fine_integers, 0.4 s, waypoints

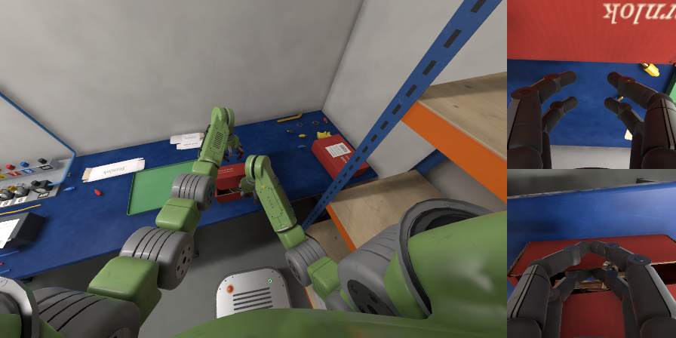R 475 -54 73, 19 11 -97, -7 99 10, 0, tips 18 -8 146, 18 5 146, -18 6 146, -18 -7 146. L 672 1 108, 11 -5 -99, -4 100 -6, 36, tips 19 26 146, 18 -26 147, -18 -26 147, -18 25 147. Base. Head -10 54. Camera 107 -13 761, 58 -10 -81, -17 -99 0
47488,-5361,7269,-947,29396,1619,0,1828,-781,14570,1842,521,14582,-1842,639,14578,-1842,-666,14566,67157,74,10829,-661,30347,-852,3605,1892,2595,14624,1842,-2610,14672,-1842,-2580,14653,-1842,2539,14668,0,0,0,-1658,9395

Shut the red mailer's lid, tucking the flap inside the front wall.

47466,-5416,7026,-849,28389,1641,0,1828,-500,14466,1842,180,14426,-1842,344,14442,-1842,-335,14447,61391,3993,15329,-646,30394,-801,3593,1842,2561,14675,1842,-2586,14670,-1842,-2645,14647,-1842,2589,14663,-7,-3,-2,-1658,9396
